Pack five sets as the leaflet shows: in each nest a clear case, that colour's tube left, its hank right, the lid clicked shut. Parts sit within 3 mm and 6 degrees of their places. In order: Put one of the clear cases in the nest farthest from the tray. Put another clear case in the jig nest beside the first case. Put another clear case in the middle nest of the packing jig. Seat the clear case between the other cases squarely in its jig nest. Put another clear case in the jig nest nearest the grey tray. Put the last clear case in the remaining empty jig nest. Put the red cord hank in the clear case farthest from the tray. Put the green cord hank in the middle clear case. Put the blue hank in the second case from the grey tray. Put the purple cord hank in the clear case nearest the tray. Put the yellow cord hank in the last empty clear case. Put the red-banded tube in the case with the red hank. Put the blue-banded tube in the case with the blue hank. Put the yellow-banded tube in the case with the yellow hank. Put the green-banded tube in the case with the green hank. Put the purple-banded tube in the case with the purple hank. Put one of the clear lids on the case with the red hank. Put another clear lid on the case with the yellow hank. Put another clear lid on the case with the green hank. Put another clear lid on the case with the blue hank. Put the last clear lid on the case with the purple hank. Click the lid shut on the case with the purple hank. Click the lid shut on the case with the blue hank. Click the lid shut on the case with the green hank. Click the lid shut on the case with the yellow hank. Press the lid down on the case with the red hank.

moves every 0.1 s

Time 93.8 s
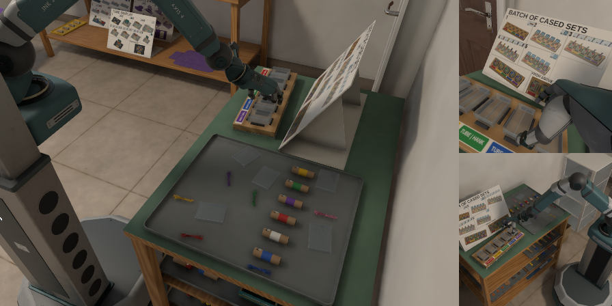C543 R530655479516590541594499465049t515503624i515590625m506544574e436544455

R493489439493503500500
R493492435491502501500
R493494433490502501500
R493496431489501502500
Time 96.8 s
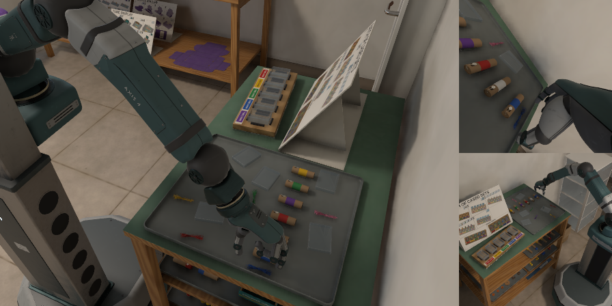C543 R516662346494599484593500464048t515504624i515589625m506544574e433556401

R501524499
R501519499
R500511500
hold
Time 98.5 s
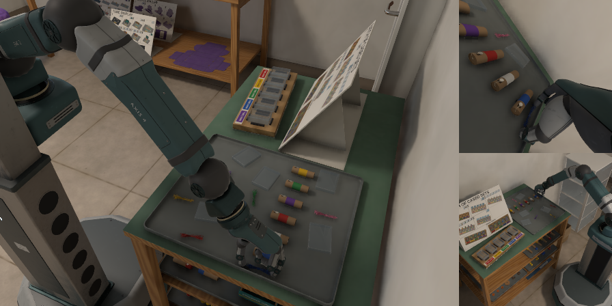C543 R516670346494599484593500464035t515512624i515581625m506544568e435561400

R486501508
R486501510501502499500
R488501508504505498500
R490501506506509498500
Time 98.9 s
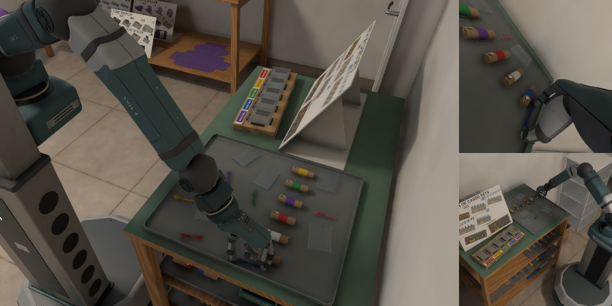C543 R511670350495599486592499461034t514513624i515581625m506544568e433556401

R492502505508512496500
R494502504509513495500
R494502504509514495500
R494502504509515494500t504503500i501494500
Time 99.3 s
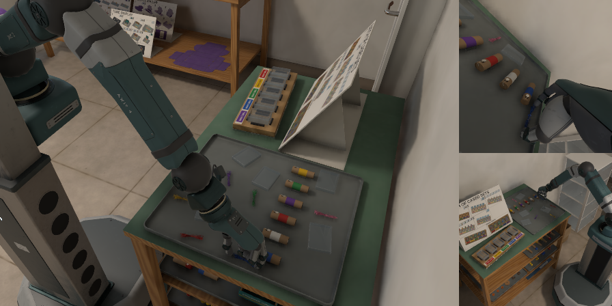C543 R509670352499600498584499445034t513513624i515581625m506544568e432554401

R494502504509516493500
R494502505509516493500
R494502505509515492500
R494502505508515491500
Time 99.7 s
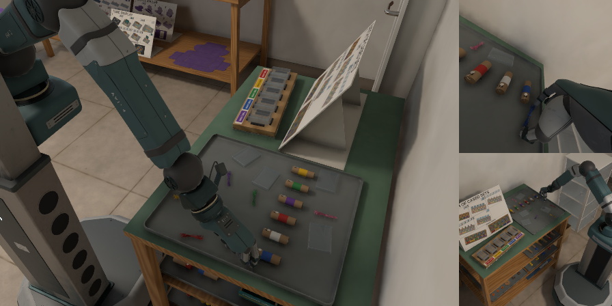C543 R507670354511599509570499428034t515513624i515581625m506544568e430553401

R494502506508515491500
R494502507508514491500
R495502507507514490500t500504500i500496500
R494503507507514489500t500500501i500501500m500500506
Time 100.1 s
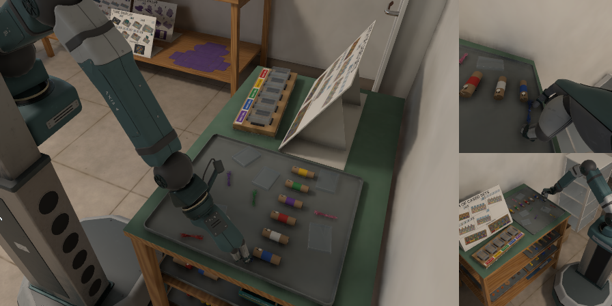C543 R505670356526595516554500416026t515518624i516575625m506544568e429551401

R495503506505511490500t500498501
Rm500500505
Rt500493501
R500500500t500492501
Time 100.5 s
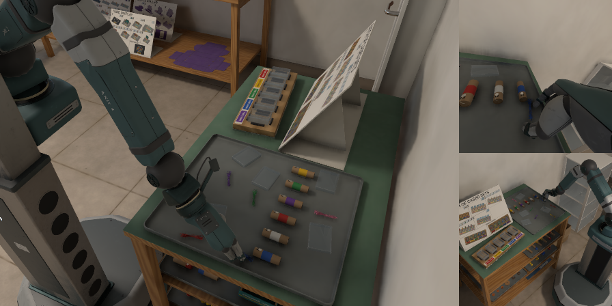C543 R504670358536592518545499411023t515522624i516576625m506544574e429550402

Rt501491501
Rt500492500
Rt500495500
hold
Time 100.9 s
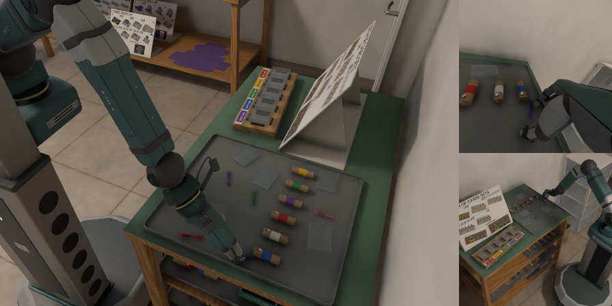C543 R504670358536592518545499411031t516514625i516576625m506544574e429550402

hold
R500492500t499499500
R500480500499499500500t499500500
R502474500495494502500t500503500
R503475500489487505500i499498500
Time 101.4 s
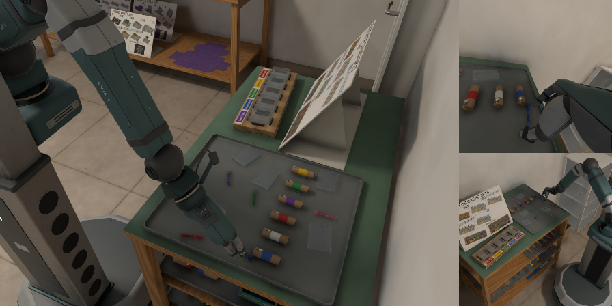C543 R504663358534593516548497412031t515514625i516576625m506544574e426546403

R504482500484482507500t500513500i499489500
R504487501482480507500t500513500i500488500
R504491501482480507500t500512500i501488500
R503493502481481507500t500512500i500495500
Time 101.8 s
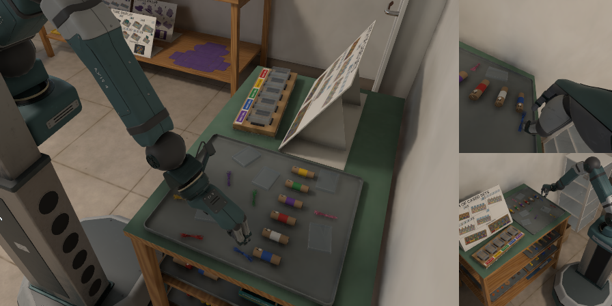C543 R505657357522597501570484431013t515527625i515565625m506544574e425543406

R503496502481481507500t500505500i500495500
R503497502481481508500t500505499i500496500
R503498502481481508500t500505498i501494498
R503499502480481508500t500501500i500498500
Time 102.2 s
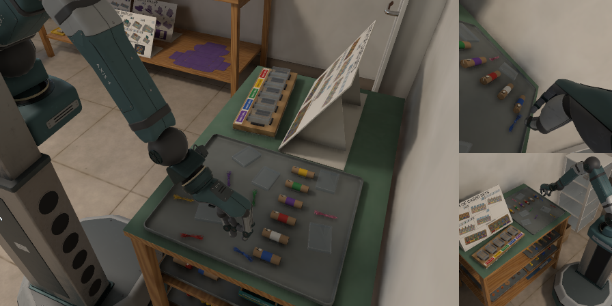C543 R506656357515597479588478458002t515535624i516559625m506544574e425542407

R503500502480481508500t500503499i501496499
R502501502480482508500t501509497i502490497m500500497
R502502502479483507500t500500501i500501500m500500499
R502503502479483507500m500500501
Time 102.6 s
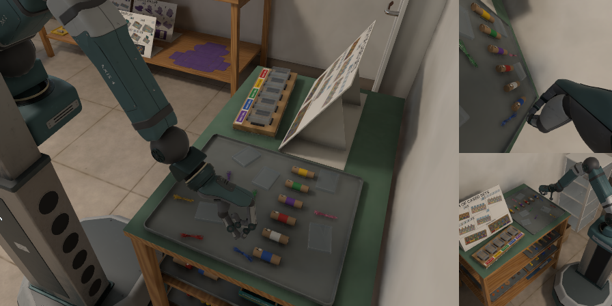C543 R507656357513588455597480488000t516539623i517553623m506544572e427543408

R502505501479483508500
R502506501479483508500t500498500
R501507501480485507500
R501508501482487506500
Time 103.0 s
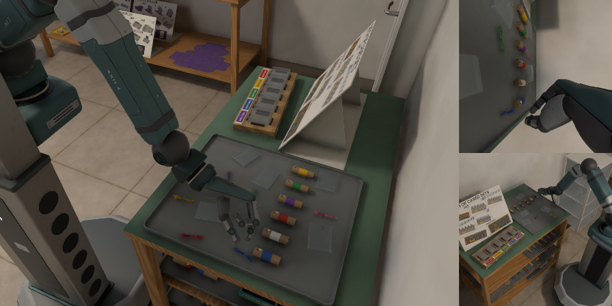C543 R508658356517573434598491516001t515535624i516558625m506544574e429545408

R501509500486490505500
R501508500491494503500
R500507500496497502500
R500504500498499501500
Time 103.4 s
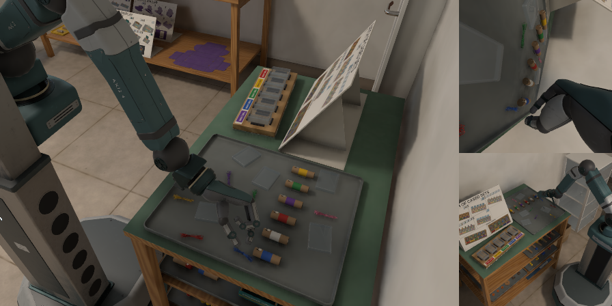C543 R508661356520564426597499526001t515535624i516558625m506544574e431548408

hold
hold
R500500501500500500500
hold
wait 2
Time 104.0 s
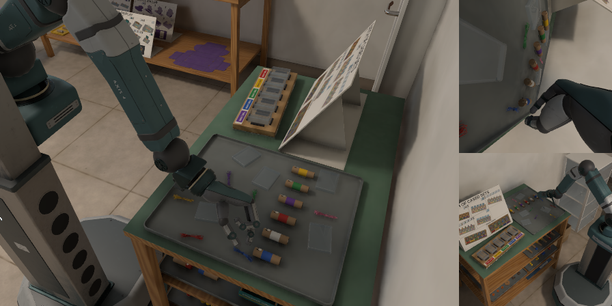C543 R508661356521564426596500527001t515535624i516558625m506544574e431548408

R500511500
R500520500
R500523499
R500518500
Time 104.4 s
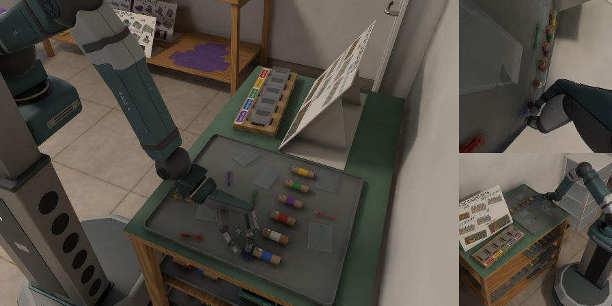C543 R508668356520564426596500527001t515535624i516558625m506544574e434553406

R499511502
R499504503
R497501505501500500500
R496500507
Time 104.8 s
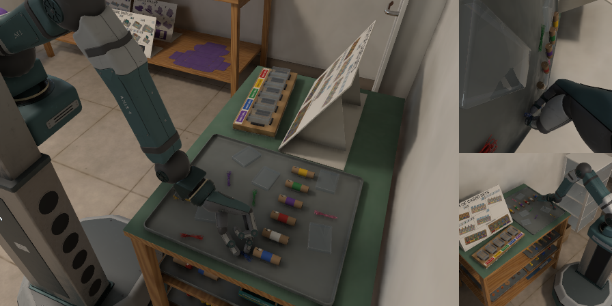C543 R507670357521564426596500527002t514535624i516558625m506544574e435555406

R494500509502500501500
R492500512502500501500t501501500
R491500514503500501500
R490500514503500501500
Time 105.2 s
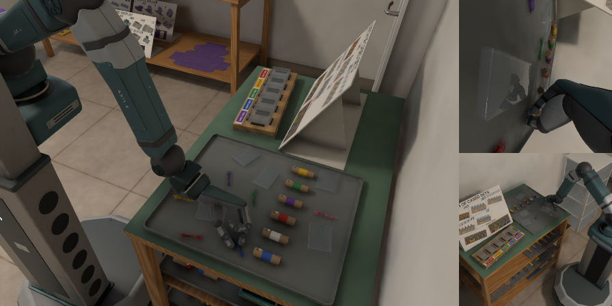C543 R504670363520567428596500527001t515535624i516558625m506544574e434552407

R491499513503500501500
R493499511
R496500507501500500500
R498500502
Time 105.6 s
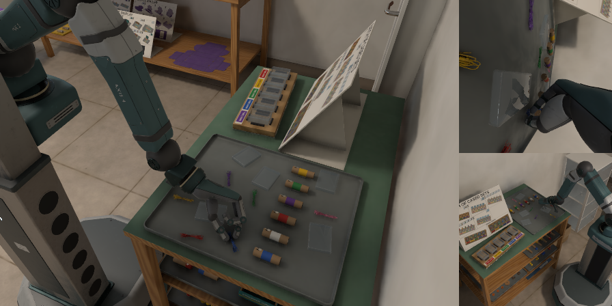C543 R502670366520569430596500527001t515535624i516558625m506544574e433550409

hold
hold
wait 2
R500498500
R499488500501501500500
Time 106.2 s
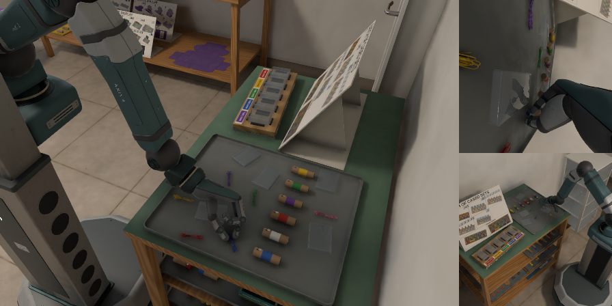C543 R502670366520569430596500527001t515535624i516558625m506544574e433550409

R498478500502502499500
R494474500508507496500
R491478499514512493500
R490484498518516490500t500504499i500498499m500500499
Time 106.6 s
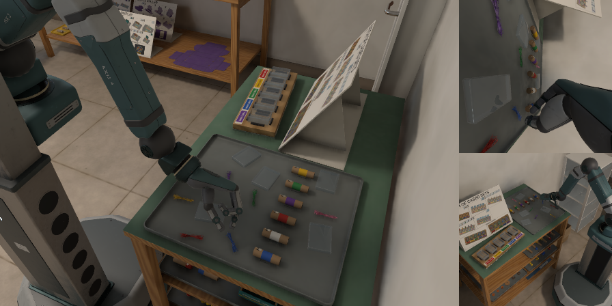C543 R499660366517577438598490515001t515535624i516558625m506544574e428542411

R489489498519517489500t500502500i500498500m499500500
R490491498519517489500t500503499
R490493498519517489500t501506498i501495498m500500497
R490494497519517489500t500498500i500501500m501500500
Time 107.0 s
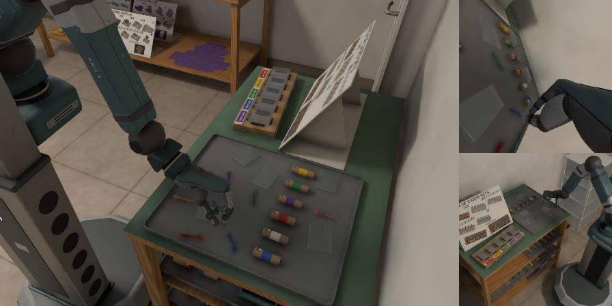C543 R495657367517588457596474486000t516540623i517554624m506544573e424538411

R490495497519517488500t500501500i500499500
R490496497519517488500t500504499i500496499m500500498
R490497497518517488500t500509497i501492497
R489499498518517488500m500500497
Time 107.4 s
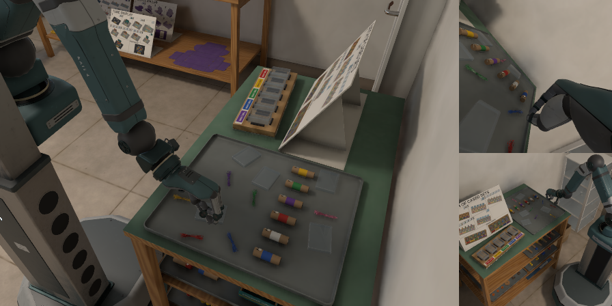C543 R491656366524594476583467455000t515542623i517553624m506544571e421536410

R489500498518517488500t500503499i500498499m500500497
R489500498518518487500t500498501i500502501m500500497
R489500498518518487500m500500497
R489501498518517487500
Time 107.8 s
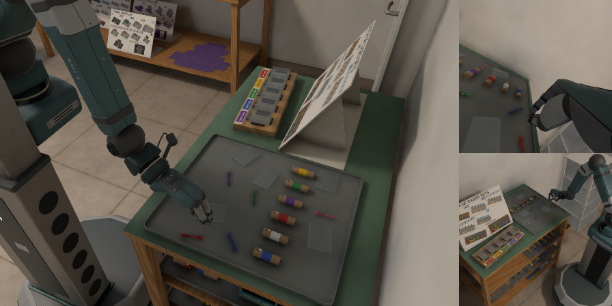C543 R487656366538592493563469429000t515540623i517555624m506544568e419536408

R489502498518517487500t500497501i499503501m500499506
R488503498518517487500t501501500i500499500
R488503498518517487500t500498501i499501501m500501504
R487505499518517486500m500501502
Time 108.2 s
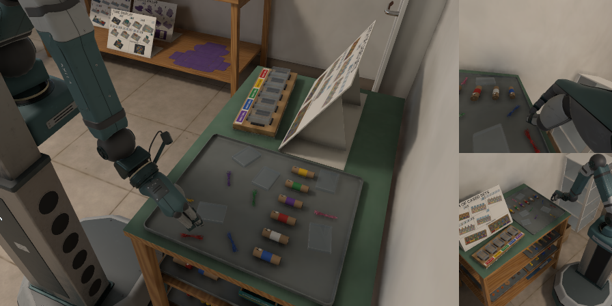C543 R483657366554584505538481410000t515539624i516556625m506544573e418536406

R488506499517517486500
R488508499516515488500t500499500
R489508499514513490500
R491508500509509493500
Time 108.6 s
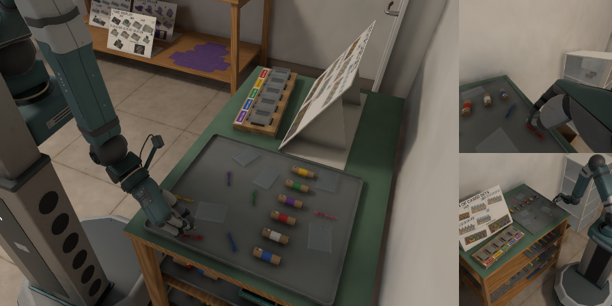C543 R479659366568572509516497401000t515537624i516556626m506544574e419539404

R494507500505506495500
R497505500503503497500
R498503500
hold
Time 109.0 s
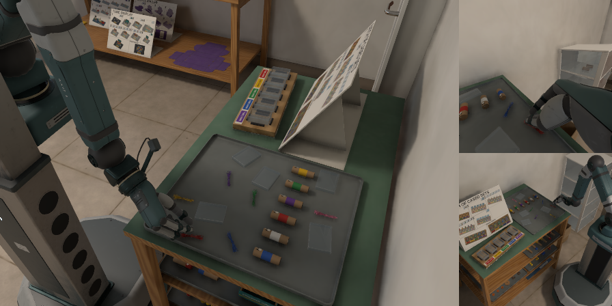C543 R478661367571570509512500401000t515537624i516556626m506544574e420541402

R499501499500500500500
hold
hold
hold
R500510501
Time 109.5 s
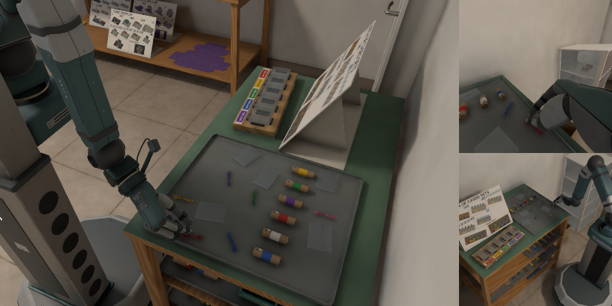C543 R478661366571570509512500401000t515537624i516556626m506544574e420541402

R500520501
R501523501
R500518501
R500510501
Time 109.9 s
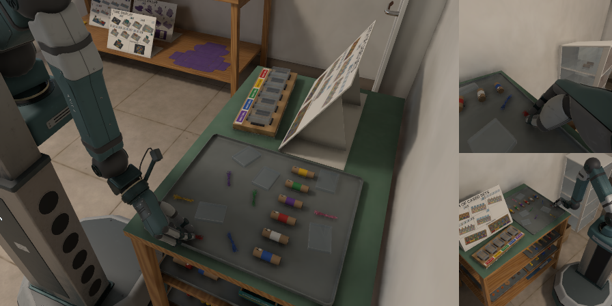C543 R478669367571570509512500401000t515537624i516556626m506544574e425548399

R501504502500500499500
R503502503501500498500
R504502505501500497500
R505502508501500496500
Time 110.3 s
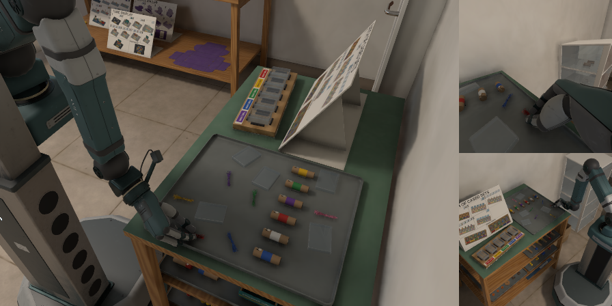C543 R479670368573568509512500401000t515538624i516556626m506544574e426549398

R506502510501500495500
R507502510501500494500
R506502509501500495500t499500500
R504502506500500497500
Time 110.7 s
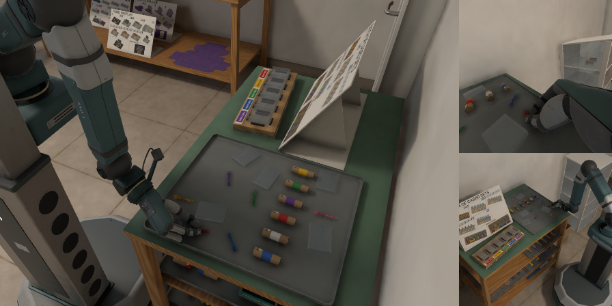C543 R482670371578562509512500401000t516538624i516557626m506544574e429552399

Ri500500499
hold
Rt498499500
hold
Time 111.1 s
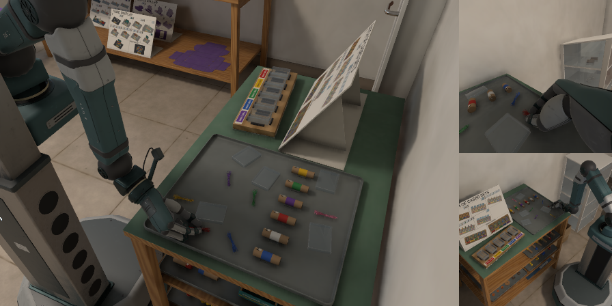C543 R482670372579561510512500401000t516538624i516557625m507544574e429553399

R500501501500500500500t499502499i500498499
R500499500t500505498i501494498m500500498
R500492500m500500497
R500483500t500505499i501496499m500500497
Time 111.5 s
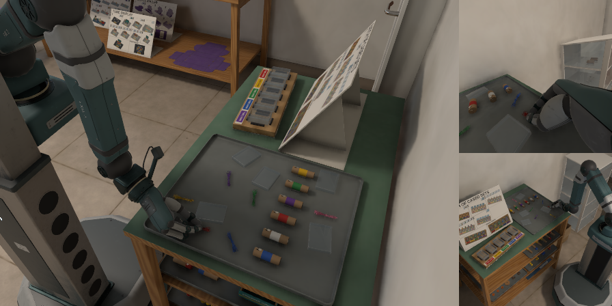C543 R482668372579561510512500401000t516541623i517553624m507544572e429552400

R500478500m500500497
R500480500t500504499i500497499m500500497
R500488500t500505498i500495498m500500497
Rt499495501i499503501m500499504
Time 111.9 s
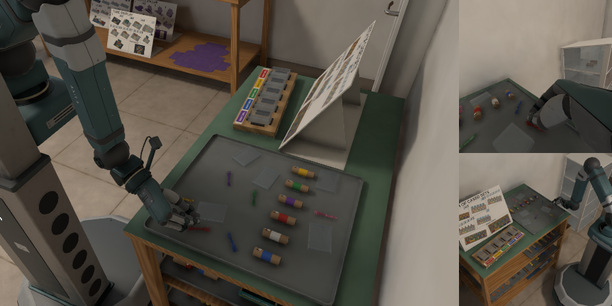C543 R482662372579561510512500401000t516542623i517553624m507544569e425545402

Rm500498504
Rm500499504
Rt500498501i500501501m500501501
Rt500494502i499507502
Rt500481503i498523503
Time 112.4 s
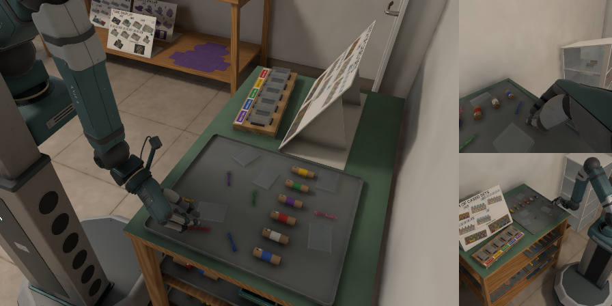C543 R482662372579561510512500401000t515536625i516558626m507544573e425545403

Rt500464501i498532501m500500501
Rt501462499i499531499
Rt501470496i501526496
Ri501517496
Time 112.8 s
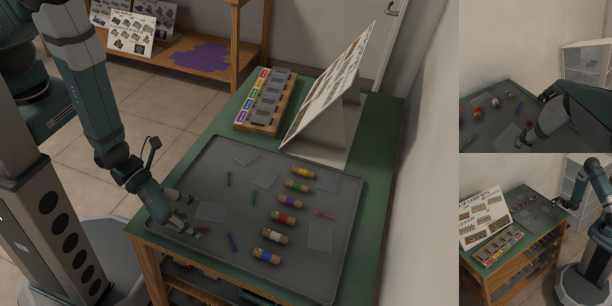C543 R482662372579561510512500401059t515496625i514596626m507544574e425545402

Rt500492498
hold
hold
R500498500499499502500t500515501i500484500
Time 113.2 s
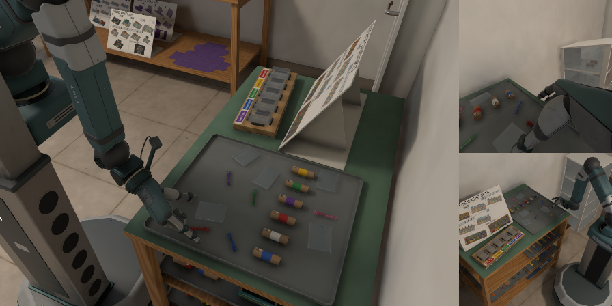C543 R482662372579561510512500401070t515488623i515604624m507544574e425545402

R500495500499498504500t500511501i500482497
R500494500498497506500t500512500i501485493
R500495500497496508500t500508495i501487484
R500497500497495510500t500512489i501489487
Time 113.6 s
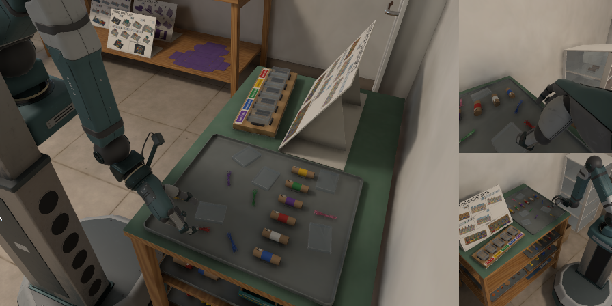C543 R482660372572568511517498402041t516506622i516579612m507544574e423541404

R501497500496494510500t500512484i501490492
R501498500496493511500t500510487i501491498
R501498499496493511500t501510492i501494499
R500499499497493511500t501509497i501495500
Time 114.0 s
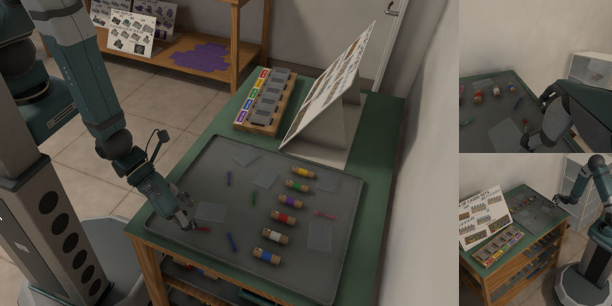C543 R482660372560579513527496404022t516520607i517570608m507544574e420537406

R500499500497493510500t501508499i500499500
R501500500497493510500t500502499i501495498m500500499
R501501500497492510500t500499500i500497500m499500500
R501501499497492510500t500501500
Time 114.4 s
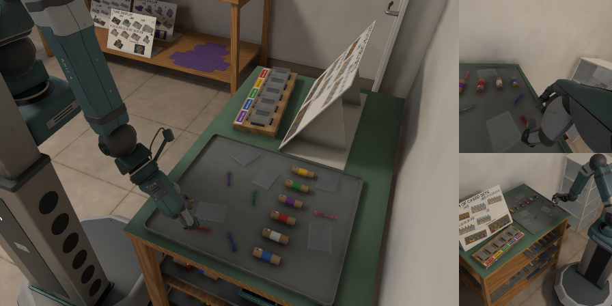C543 R481660372546587515537496407016t517524606i518566607m506544574e418535408

R500502500497492510500t501503500
R500503500497492510500t501504500
R501504500498492509500t500505498i501494497m500500499
R501506499498493508500t500502500i500499500m501500500
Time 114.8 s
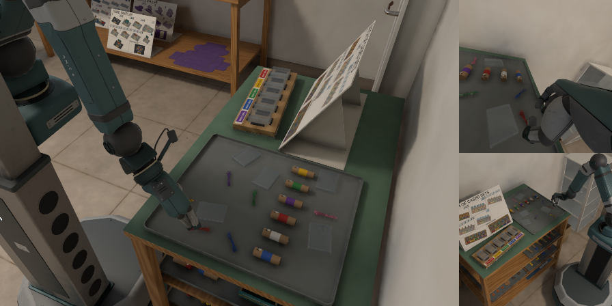C543 R481662372532593516548498412009t517529605i518563606m506543573e417534409

R500506499498494506500t500504499i501496499m500500499
R499507500499496504500t500499501i499503501m500500501
R500506500500498502500
R500505500500499501500
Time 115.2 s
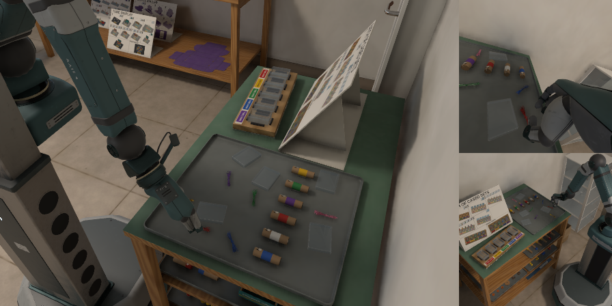C543 R481665371527595516552500415010t517529606i518565607m506543574e419536408

R500503500500499501500
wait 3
R500500500
hold
hold
R501510500t500498500i500501500
